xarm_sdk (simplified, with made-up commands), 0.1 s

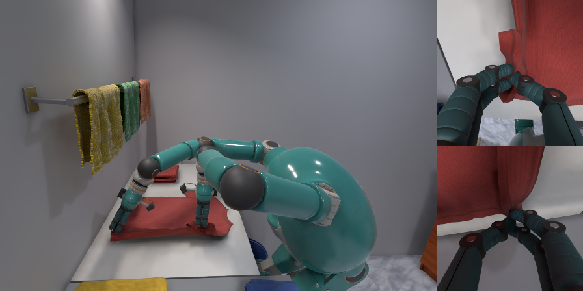R 723 83 824, 46 17 -87, -5 99 16, 0, tips 0 -1 145, 12 8 148, -12 1 147. L 427 108 859, 3 10 -99, -14 -98 -11, 0, tips 0 7 146, 12 -4 147, -12 -5 147. Base. Camera 473 824 1356, -11 -95 -29, -99 10 6
right.set_servo_cartesian([722.6, 83.1, 824.3, 169.6, 27.3, 178.2])
right.set_gripper_position(0)
right.move_thumb(0.0, -0.6, 144.9)
right.move_index(11.5, 8.1, 148.0)
right.move_middle(-11.5, 0.8, 146.8)
left.set_servo_cartesian([427.4, 108.4, 859.4, -173.9, -1.0, -8.0])
left.set_gripper_position(0)
left.move_thumb(0.0, 7.2, 145.7)
left.move_index(11.5, -4.3, 146.6)
left.move_middle(-11.5, -4.7, 147.0)
base.move(0.0, 0.0, 0.0)

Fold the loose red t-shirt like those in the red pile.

right.set_servo_cartesian([722.9, 76.8, 825.7, 168.6, 27.3, 178.1])
right.move_thumb(0.0, 12.2, 138.5)
right.move_index(11.5, -5.8, 141.8)
right.move_middle(-11.5, -10.4, 141.2)
left.set_servo_cartesian([427.3, 94.5, 865.1, -172.6, -1.9, -5.5])
left.move_thumb(0.0, -21.5, 128.1)
left.move_index(11.5, 16.1, 135.3)
left.move_middle(-11.5, 17.4, 134.8)
